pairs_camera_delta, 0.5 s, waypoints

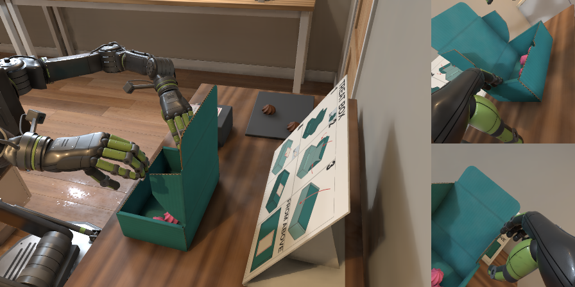R -163 57 625, 63 59 50, 78 -52 -36, 63, tips 15 9 124, 21 86 126, 4 87 125, -12 86 122, -27 87 110. L -101 -6 932, 24 92 30, -26 -24 94, 96, tips 15 12 123, 21 -105 124, 4 -107 125, -12 -107 122, -28 -104 102. Base. Camera 636, -5 -78 -62

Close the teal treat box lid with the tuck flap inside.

R: position x=+68 y=-94 z=-20 rotation rx=-0.1 ry=+13.0 rz=+6.9 grip=-3 thumb thumb_x=+0 thumb_y=+1 thumb_z=+0 index index_x=+0 index_y=-2 index_z=+0 middle middle_x=+0 middle_y=-3 middle_z=+0 ring ring_x=+0 ring_y=-1 ring_z=+0 little little_x=+0 little_y=+0 little_z=-1 | L: position x=-1 y=+11 z=+12 rotation rx=+2.9 ry=-0.8 rz=+1.4 grip=-6 thumb thumb_x=+0 thumb_y=+0 thumb_z=+1 index index_x=+1 index_y=-3 index_z=-2 middle middle_x=+1 middle_y=+21 middle_z=+2 ring ring_x=+0 ring_y=+0 ring_z=+0 little little_x=+0 little_y=+0 little_z=+0 | base forward=+0 left=+0 turn_left=+0.0
